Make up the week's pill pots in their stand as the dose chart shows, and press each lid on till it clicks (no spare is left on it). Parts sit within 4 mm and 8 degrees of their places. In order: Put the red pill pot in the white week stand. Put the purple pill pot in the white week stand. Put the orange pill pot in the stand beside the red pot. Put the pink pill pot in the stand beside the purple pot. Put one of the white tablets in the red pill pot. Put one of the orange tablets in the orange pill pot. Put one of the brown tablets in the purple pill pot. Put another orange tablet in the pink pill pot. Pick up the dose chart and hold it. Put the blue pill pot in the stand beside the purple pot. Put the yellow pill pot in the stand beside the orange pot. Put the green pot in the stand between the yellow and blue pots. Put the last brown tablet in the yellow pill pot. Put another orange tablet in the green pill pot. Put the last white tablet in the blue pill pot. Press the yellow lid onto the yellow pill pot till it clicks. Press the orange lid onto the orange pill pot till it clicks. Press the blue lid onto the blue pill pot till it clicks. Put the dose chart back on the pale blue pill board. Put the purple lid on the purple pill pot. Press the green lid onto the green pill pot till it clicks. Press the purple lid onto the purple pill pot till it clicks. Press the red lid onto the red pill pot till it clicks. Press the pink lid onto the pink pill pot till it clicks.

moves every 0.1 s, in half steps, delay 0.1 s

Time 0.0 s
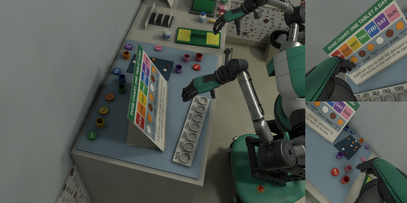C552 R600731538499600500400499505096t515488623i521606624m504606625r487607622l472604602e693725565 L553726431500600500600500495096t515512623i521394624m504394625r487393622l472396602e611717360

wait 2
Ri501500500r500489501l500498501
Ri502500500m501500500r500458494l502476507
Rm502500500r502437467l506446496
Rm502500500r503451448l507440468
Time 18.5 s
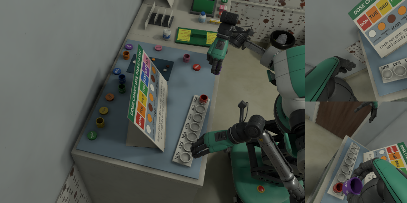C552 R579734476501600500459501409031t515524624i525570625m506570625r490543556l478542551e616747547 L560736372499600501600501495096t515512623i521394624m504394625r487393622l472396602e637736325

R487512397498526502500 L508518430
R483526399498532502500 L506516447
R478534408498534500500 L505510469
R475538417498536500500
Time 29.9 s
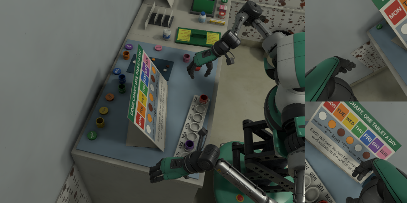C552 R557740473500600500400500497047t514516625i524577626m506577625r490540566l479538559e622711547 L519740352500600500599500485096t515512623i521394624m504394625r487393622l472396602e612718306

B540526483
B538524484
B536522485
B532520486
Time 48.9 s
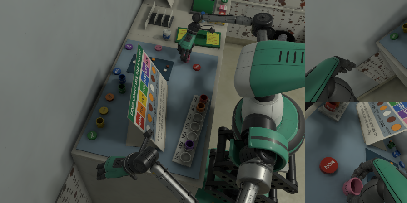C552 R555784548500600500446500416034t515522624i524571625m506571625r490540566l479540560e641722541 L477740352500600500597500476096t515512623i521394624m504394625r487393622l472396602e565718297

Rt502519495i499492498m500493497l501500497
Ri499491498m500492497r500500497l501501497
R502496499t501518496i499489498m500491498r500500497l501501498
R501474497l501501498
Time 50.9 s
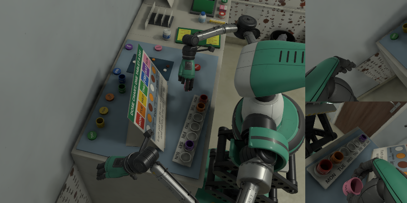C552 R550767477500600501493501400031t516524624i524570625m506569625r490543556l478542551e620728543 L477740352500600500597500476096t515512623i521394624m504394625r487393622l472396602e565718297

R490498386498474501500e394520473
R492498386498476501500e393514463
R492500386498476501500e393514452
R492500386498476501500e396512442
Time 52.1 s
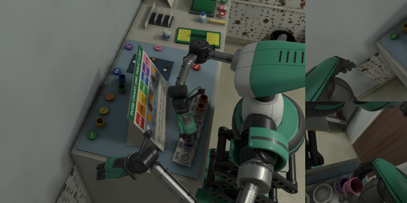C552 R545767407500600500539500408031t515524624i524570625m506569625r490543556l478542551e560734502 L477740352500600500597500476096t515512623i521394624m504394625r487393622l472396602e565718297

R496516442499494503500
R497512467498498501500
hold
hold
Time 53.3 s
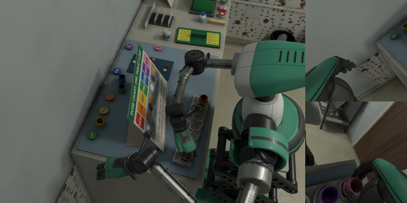C552 R543776392500600500545500411031t515524624i524570625m506569625r490543556l478542551e556739490 L477740352500600500597500476096t515512623i521394624m504394625r487393622l472396602e565718297

R500514500e501500502
R500510500
R500506500
R500506500t500512498i499494499m500495499
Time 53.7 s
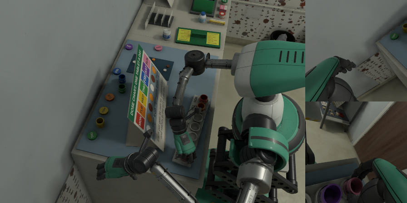C552 R543780392500600500545500411031t515524624i524570625m506569625r490543556l478542551e556739490 L477740352500600500597500476096t515512623i521394624m504394625r487393622l472396602e565718297

Rt500504500i500498500m500498500
Rt500499500i500501500m500501500
Ri500501500
Rt500499500i500502500m500502500
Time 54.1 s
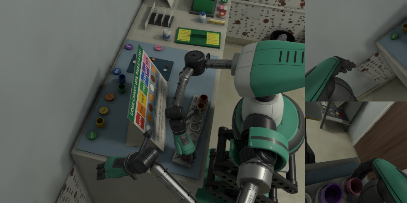C552 R543781392500600500545500411032t515523625i524571625m506570625r490543556l478542551e556740490 L477740352500600500597500476096t515512623i521394624m504394625r487393622l472396602e565718297

Rt500498500i500502500m500502500
Rt500495500i500505500m500505500r500499501l500499501
Rm500505500r500499502l500500503
Rr500498506l500499504
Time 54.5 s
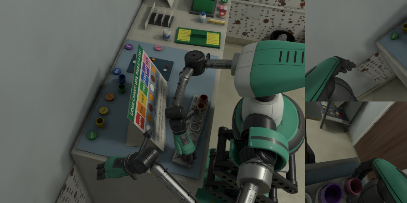C552 R543781392500600500545500411037t515521624i524573625m506572625r490543556l478542551e556740490 L477740352500600500597500476096t515512623i521394624m504394625r487393622l472396602e565718297

Rm500502500r500499504l501498506
Rt500499500r501497504
Rr500498504l501500502
Rr500499503l500500502
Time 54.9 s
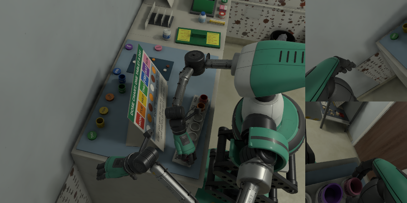C552 R543781392500600500545500411045t515517624i524577625m507577625r490541561l478540557e556740490 L477740352500600500597500476096t515512623i521394624m504394625r487393622l472396602e565718297

hold
Rr500501501
R500496500r500501501l501499501
R501476502r500501501
R500456506r500500501
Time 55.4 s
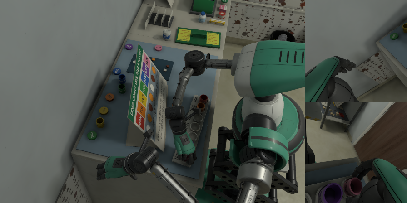C552 R543781392500600500545500411046t515517624i524577625m507577625r490540565l478540559e556740490 L477740352500600500597500476096t515512623i521394624m504394625r487393622l472396602e565718297

R502450529
R503456550
R502466559
R504476552e515488541
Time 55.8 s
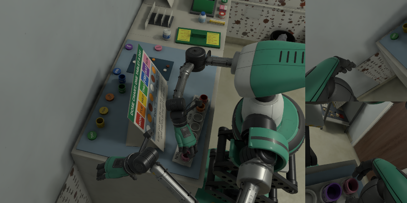C552 R543771397499600500545500411046t515517624i524577625m507577625r490540566l479539560e557737495 L477740352500600500597500476096t515512623i521394624m504394625r487393622l472396602e565718297

R503488531
hold
hold
hold
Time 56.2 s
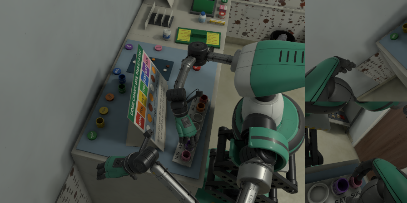C552 R544768405499600500545500411046t515517624i524577625m507577625r490540566l479539560e559735501 L477740352500600500597500476096t515512623i521394624m504394625r487393622l472396602e565718297

Ri500501500
Rt500497501i499505501m499496498
R500498500t500488502i497514502m499480488
Rt500479500i495520500m499472472
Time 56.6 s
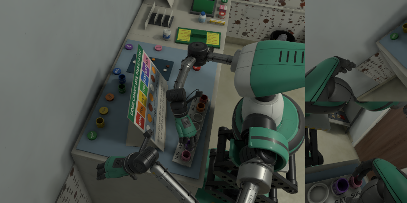C552 R544768404500600500545500411048t515514625i523581626m506574623r490540566l479539560e559735501 L477740352500600500597500476096t515512623i521394624m504394625r487393622l472396602e565718297

Rt500477498i493519498m500474459
R500500500t500483497i494514497m501487465
Rm501498483
Rm500499494
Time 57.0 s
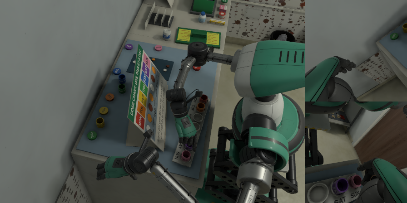C552 R544768404500600500545500411070t515489623i516604624m506544579r490540566l479539560e559735501 L477740352500600500597500476096t515512623i521394624m504394625r487393622l472396602e565718297

Rm500499497
R499498504t500502501i500497501m500499497
R492494531500508500500t500508501i500492501
R484488561500520500500t500512501i500488501
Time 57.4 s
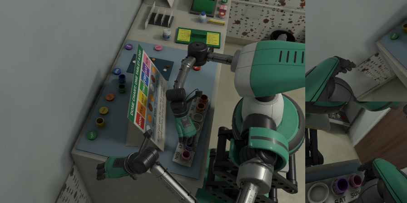C552 R543768405500600500545500411069t515489623i515602625m506543575r490540566l479539560e559735501 L477740352500600500597500476096t515512623i521394624m504394625r487393622l472396602e565718297

R485486586500530500500t500513501i500491500
R488488596500534500500i500495498e559492587
R493494596500536500500i500493490e567490584
R495496591501538497500t500501497i500489483e572492576
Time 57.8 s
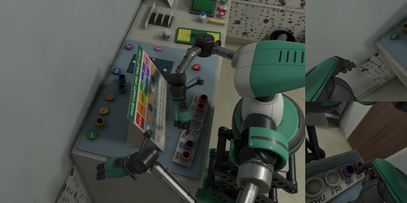C552 R540766423499600500524500403048t515504625i515589625m506543574r490540566l479539560e568734516 L477740352500600500597500476096t515512623i521394624m504394625r487393622l472396602e565718297

R498498588501538497500t500505493i501490484e576494568
R500500587502538499500t500511485i501491491e580492562
R501502589500538500500t501510484i502490498e586492556
R501502591500538500500t501510489i501495500e591488550
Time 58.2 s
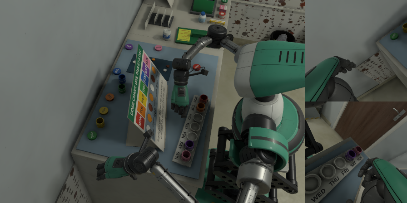C552 R540766442500600500496500400031t516513614i516574608m506543574r490540566l479539560e585733531 L477740352500600500597500476096t515512623i521394624m504394625r487393622l472396602e565718297

R501502597502538499500t501510495i500496500
R503504601501538497500t500504500
R502504606500536500500t500501499i501494498m500500499r500500499l500501499
R501506608502534499500t500501500i500499500m500501500r500501500
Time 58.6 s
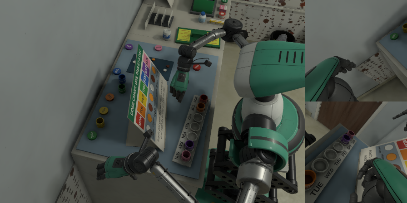C552 R540766460500600500472500404020t516522607i517569608m506543574r490540566l479539560e605730540 L477740352500600500597500476096t515512623i521394624m504394625r487393622l472396602e565718297

R501506608502532499500t501503499m500500501
R501506608502532499500t500503499i500499500m501500500
R500508611500534500500t501506498i501495498m500500497r500500497l500500498
R499510609500536500500t500501500i500501500m499500500r500499500l500499501
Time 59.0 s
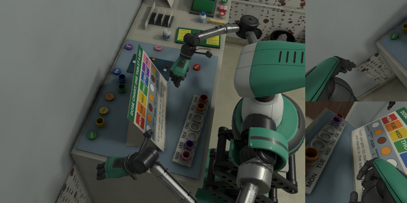C552 R541768486500600500447500415016t517525606i517566607m507544574r490541566l479540559e625727543 L477740352500600500597500476096t515512623i521394624m504394625r487393622l472396602e565718297

R499510607501538497500m500500501
R495510604502538499500m500500502r500500502
R492512601502538499500
R490514600500538500500
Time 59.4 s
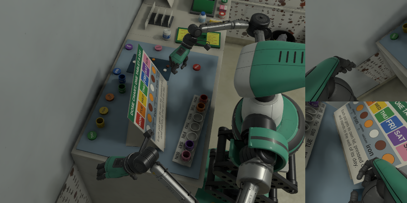C552 R540770506500600500428500431016t517526606i517568607m506544574r490540566l478539560e637724542 L477740352500600500597500476096t515512623i521394624m504394625r487393622l472396602e565718297

R481516599500538500500
R469518590502536499500
R452526554502534499500
R435532515503530501500
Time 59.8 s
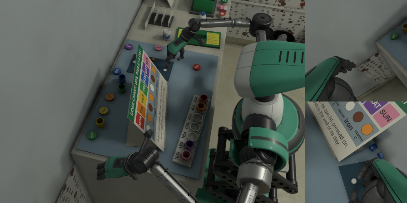C552 R535773529501600499410500456016t517525606i517568607m506544574r490540566l478539560e640723542 L477740352500600500597500476096t515512623i521394624m504394625r487393622l472396602e565718297

R439532484503522501500
R452526473501516502500
R473514478
hold
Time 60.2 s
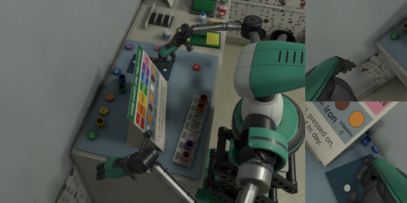C552 R524780526500600499405500470016t517525606i517568607m506544574r490540566l478539560e630727543 L477740352500600500597500476096t515512623i521394624m504394625r487393622l472396602e565718297

hold
R501500497
hold
hold
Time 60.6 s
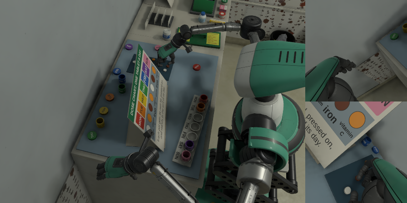C552 R523780526500600500405500470016t517525606i517568607m506544574r490540566l478539560e629728543 L477740352500600500597500476096t515512623i521394624m504394625r487393622l472396602e565718297

R503516501
R505532502502500499500
R505538502
R503534501
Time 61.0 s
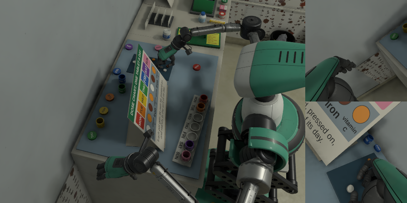C552 R524783526500600500405500470016t517525606i517568607m506544574r490540566l478539560e629728543 L477740352500600500597500476096t515512623i521394624m504394625r487393622l472396602e565718297

R500528500
R500520500
R500510500
R502504499
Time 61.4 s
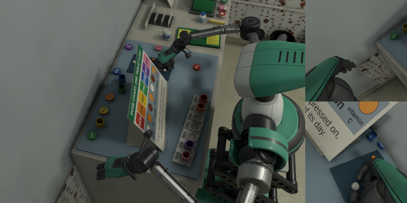C552 R524790526500600500405500470016t517525606i517568607m506544574r490540566l478539560e629729543 L477740352500600500597500476096t515512623i521394624m504394625r487393622l472396602e565718297

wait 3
R500500500
R500502500
R500504500
R500504500
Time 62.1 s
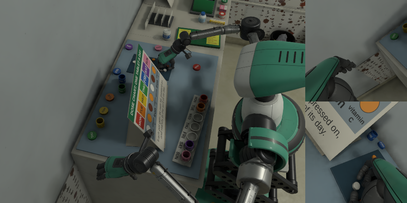C552 R524790526500600500405500470016t517525606i517568607m506544574r490540566l478539560e629729543 L477740352500600500597500476096t515512623i521394624m504394625r487393622l472396602e565718297

R500504500
R500504500
R500504500
R500498500
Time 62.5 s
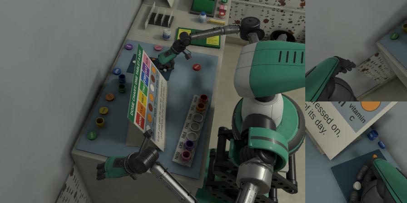C552 R524791526500600500405500470016t517525606i517568607m506544574r490540566l478539560e629730543 L477740352500600500597500476096t515512623i521394624m504394625r487393622l472396602e565718297

hold
hold
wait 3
R501496502t500505500i500495500
R501492502
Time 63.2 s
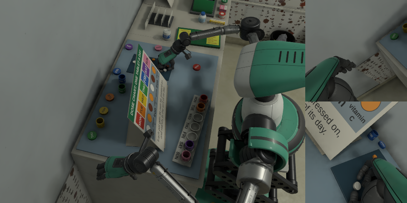C552 R524791526500600500405500470016t517525606i517568607m506544574r490540566l478539560e629730543 L477740352500600500597500476096t515512623i521394624m504394625r487393622l472396602e565718297

R500492500498502501500t501504500i501495500
Ri501495500
Rt500501500i500495500
Rt500502500i500495500
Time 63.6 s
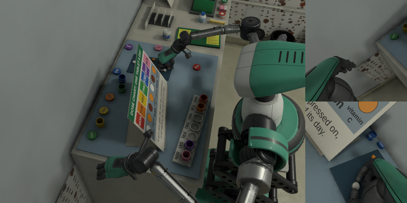C552 R524790526500600500404500471008t518530606i518562608m506544574r490540566l478539560e629729543 L477740352500600500597500476096t515512623i521394624m504394625r487393622l472396602e565718297

Rt500503500i501495500
Rt500499500i500499500
Rt501503498i501496497m500500499r500500499l500501499
Rt501507496i501493495m500500497r500500497l501500497
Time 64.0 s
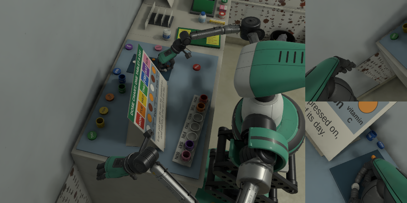C552 R524790526500600500404500471006t517531607i518559609m506544574r490540566l478539560e629729543 L477740352500600500597500476096t515512623i521394624m504394625r487393622l472396602e565718297

Rt501510495i502492495l501501497
Rm500500497r500500497
R500496500m500500497r500500497l501500497
R500476500500498500500t500508496i501490495m500500497r500500497l500500498
